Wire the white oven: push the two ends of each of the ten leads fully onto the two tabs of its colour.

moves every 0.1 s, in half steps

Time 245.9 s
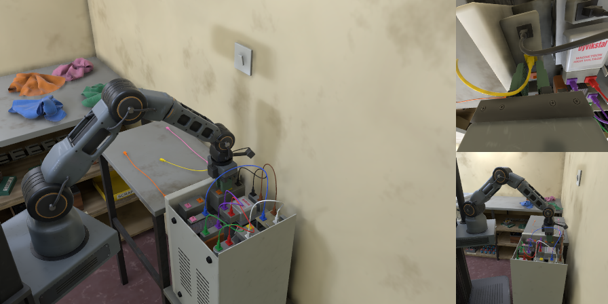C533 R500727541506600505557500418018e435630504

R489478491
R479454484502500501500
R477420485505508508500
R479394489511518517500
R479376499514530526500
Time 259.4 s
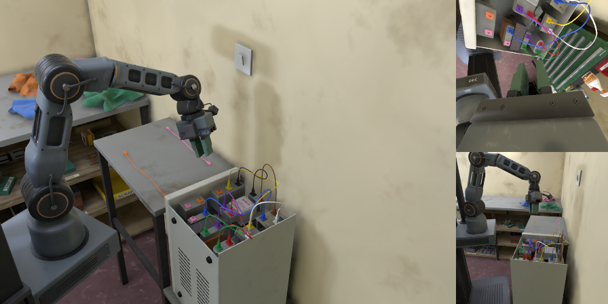C533 R483679518530589467590462478018e403608489

R396524585460464503516
R404542581458464506500
R414566573455464506500
R431594558454468508500
R447614544455470511500
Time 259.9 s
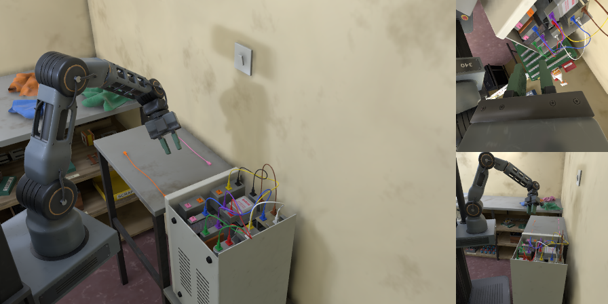C533 R460692538542573446591466523030e401612504

R455624535455472514500
R460624531455474514500
R467616524458476513500
R480606513462480514500
R494582498471486512500
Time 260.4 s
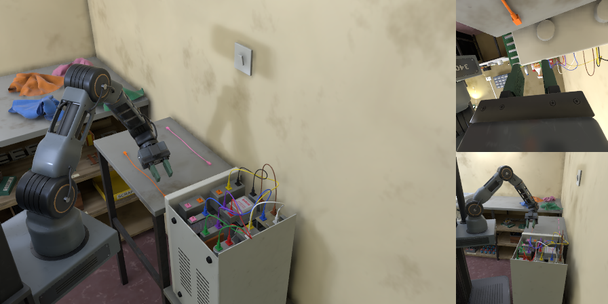C533 R451723546548554431585492553034e406631531

R504558491478490507500
R505530492
hold
hold
hold
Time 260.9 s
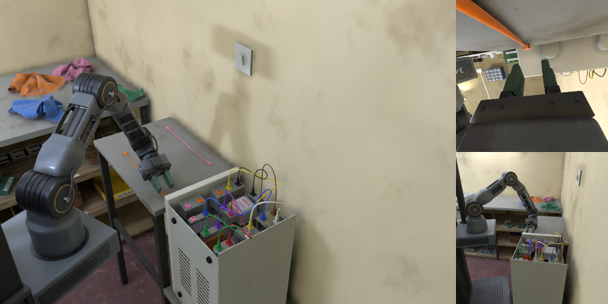C533 R451731545550548428582500557034e408638536

R501512498500500500484
R499524497500498500500
R501526498
R500520500
R500516500
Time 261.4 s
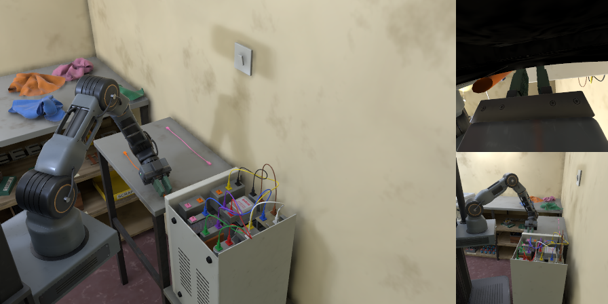C533 R451736544550548428582500557018e409641538

R498514499
hold
R500502500
R500502500500500500482
hold
hold
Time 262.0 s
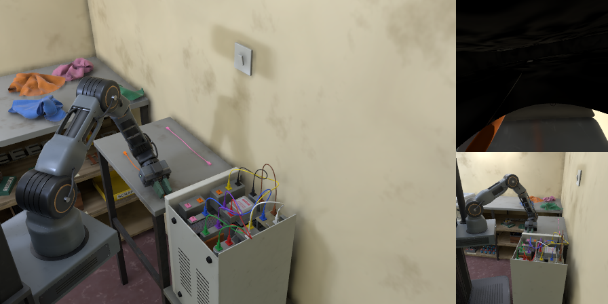C533 R451738544550548428582500557018e409642538

hold
hold
hold
hold
hold
R501478498502502501500
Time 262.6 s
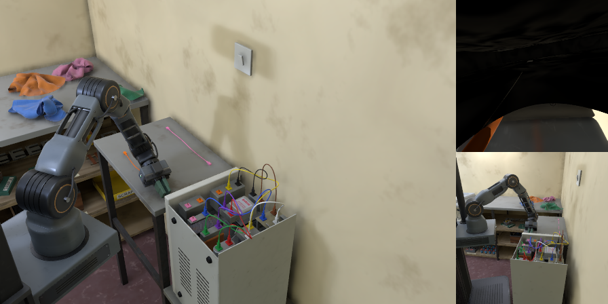C533 R451737544551548428582500557009e409642538

R506456499508502498500
R519450503524506489500
R534460506538512482500
R542464509550516478500
R545464508556518477500
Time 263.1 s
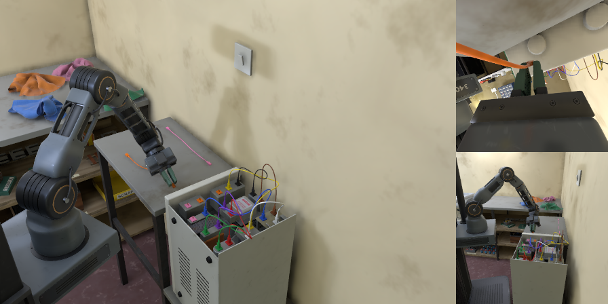C533 R459726545552562441585472545009e409631529

R545462508556520480500
R545462508555524481500
R545462508555526486500
R544464510555526488500
R546468506556528491500
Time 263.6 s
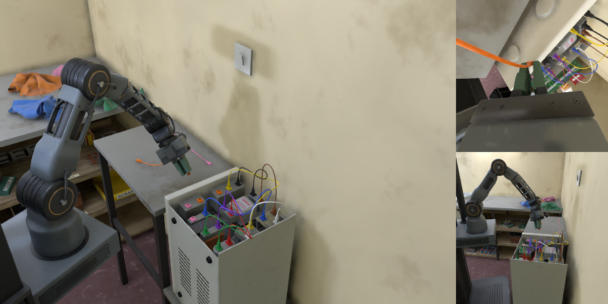C533 R470716547551579466585447504009e410620515

R547472502555530493500
R549478494555532496500
R549484487555532500500
R552494479554532502500
R552500475552534505500
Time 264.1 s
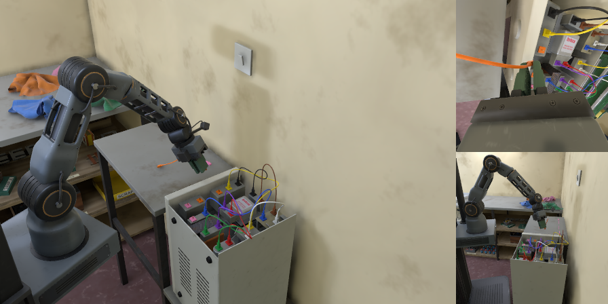C533 R484712544546589494577457454009e412615503

R551508473552534508500
R547516476552534512500
R540526479548532515500
R535530482541530515500
R528528487531524511500
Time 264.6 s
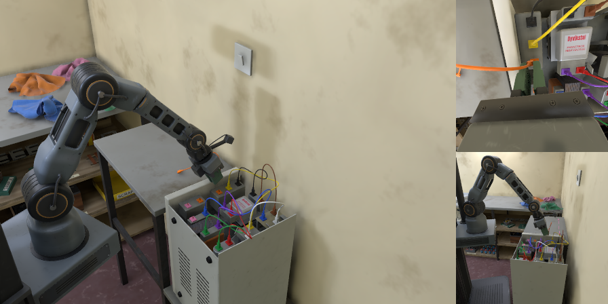C533 R495718538537590520562492422009e420616497

R517520492523518508500
R508512495
hold
R499500502502500501500
hold
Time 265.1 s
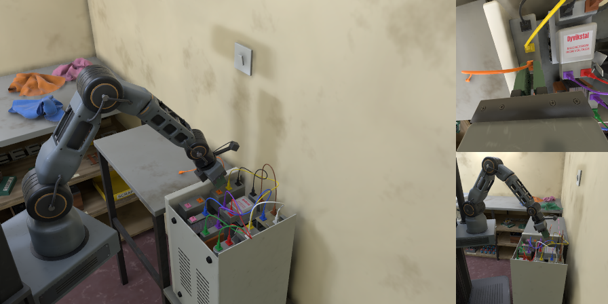C533 R496720538536590526557500418009e423618496

R500500500
hold
hold
hold
R491510496499500502507
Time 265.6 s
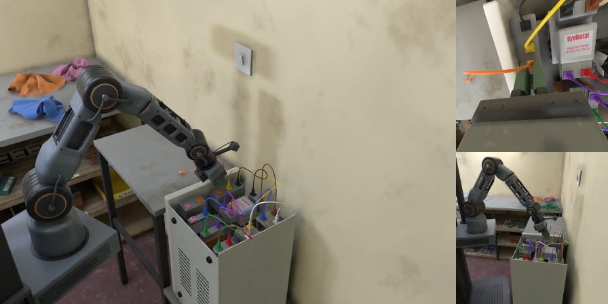C533 R496720537536590526557500418009e423618496

R484520492
R484524492
R488520492
R493518496
R497514498
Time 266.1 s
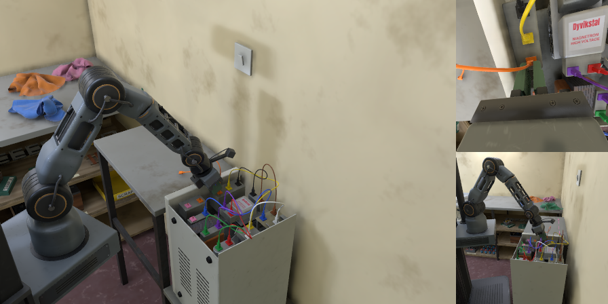C533 R493726536535590525557500418009e424619497

R498510499
R500504500498500503500
R496502499490500515500
R492500497481500526500
R491498496476500532500
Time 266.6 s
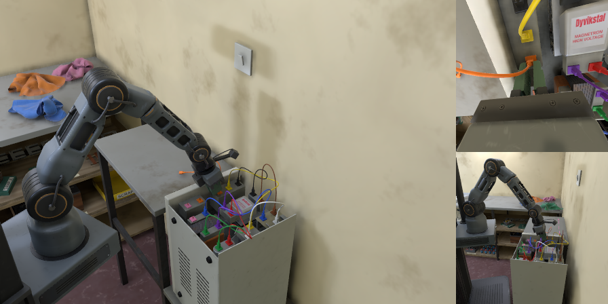C533 R493726535525595517557500418010e426620498

R492498495476500532500
R495498497486498522507
hold
R497500498498500503500
hold
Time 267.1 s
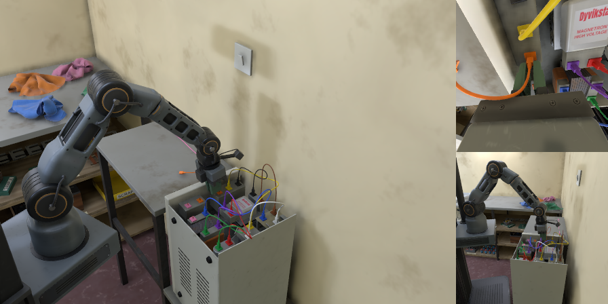C533 R492725535513599509557500418010e428622500

hold
hold
hold
R499502502500500500490
R501502503
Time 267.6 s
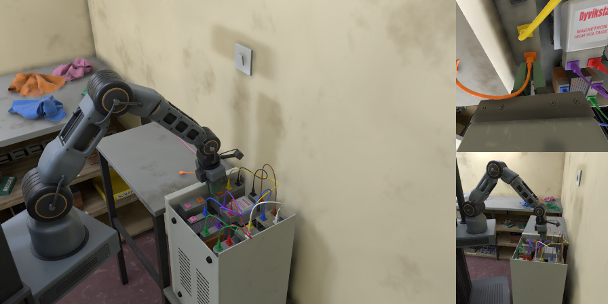C533 R492725535513599508557500418009e428622500

hold
hold
hold
hold
R498502499
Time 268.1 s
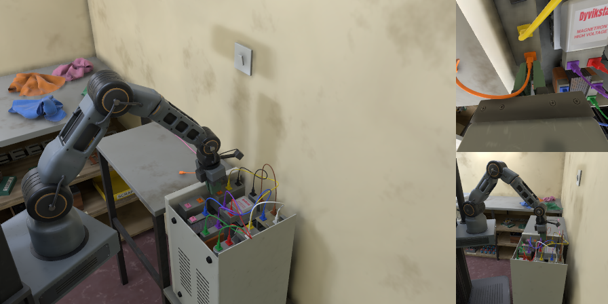C533 R492725535513599508557500418009e428623500

R497502498
hold
hold
R498508499497500505500
R500514500495500508500
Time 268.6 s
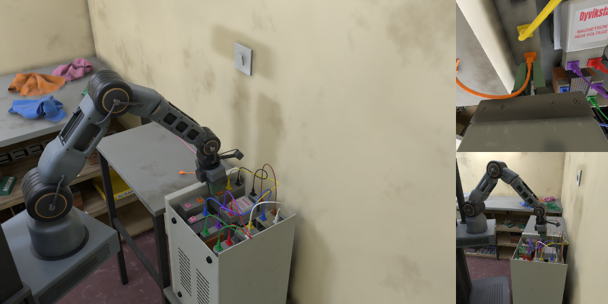C533 R492726535512599508557500418009e429623500

R500520500492500512500
R500522500492500512500
R500526500
R499528502
hold
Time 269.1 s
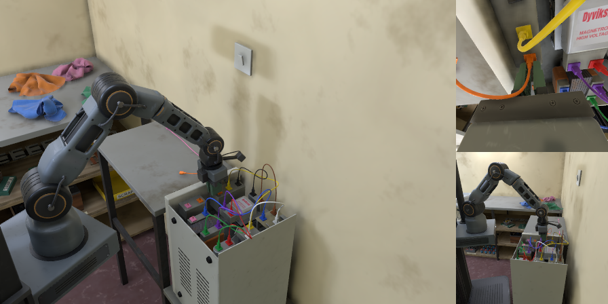C533 R492727535508600505557500418009e431625501

R498528499
hold
hold
R498520499
R498514499
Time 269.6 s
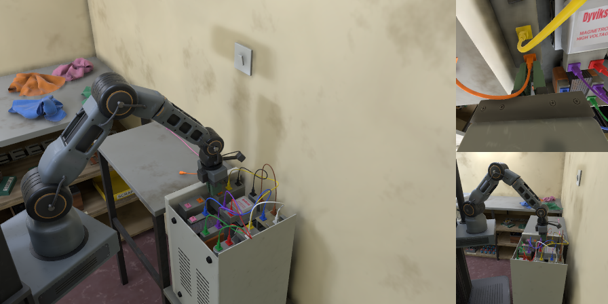C533 R492727535508600505557500418009e431625501

R498508499
R498502499498500503510
R498502499498500503509
hold
hold
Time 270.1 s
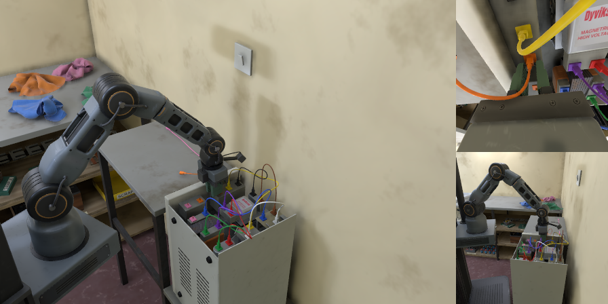C533 R492727535506600504557500418018e431625501

R498494499
R488476492
R478450486
R476416482
R479388484502502501500
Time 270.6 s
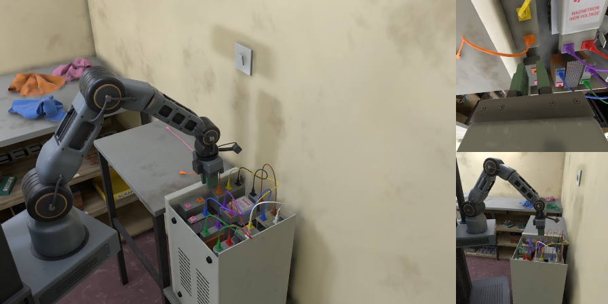C533 R488714532506600504557500418018e425619498

R487370491506512509500
R489364502511524519500
R478376533515534531500
R461402567518540538520
R444462597516542541500
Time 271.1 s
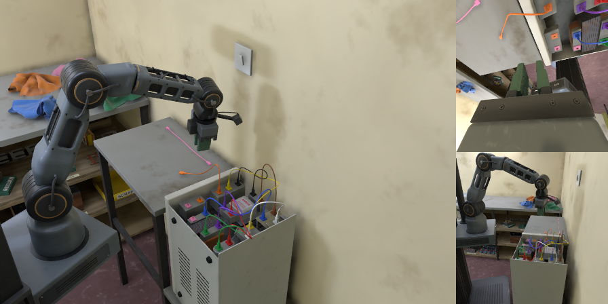C533 R481684540487598517531521407019e416613492

R434522608513542542500
R437572604509540544500
R443598594508538543500
R446610589506536542500
R446610586504534541500
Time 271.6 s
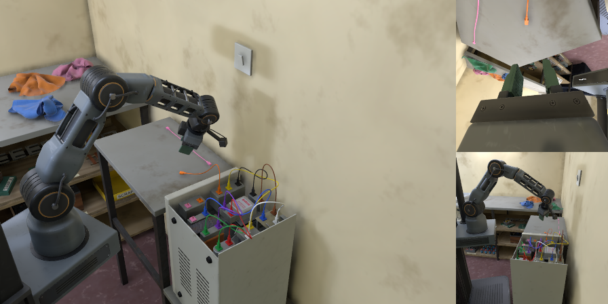C533 R465705566460585533488531406038e424621504

R452606574503530540500
R460600557501526539500
R474584536499522531500
R484564518499516521500
R493536507501508510500
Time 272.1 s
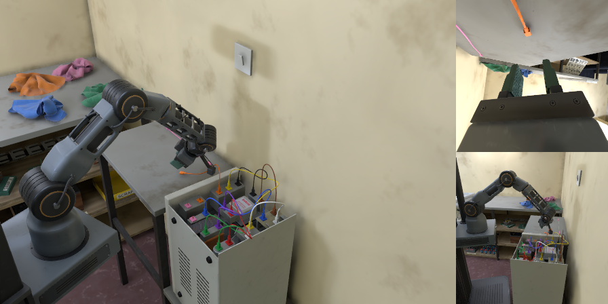C533 R457726576446573542463524410038e433635515

hold
hold
hold
R502520504499498502480
R505538508498496503500
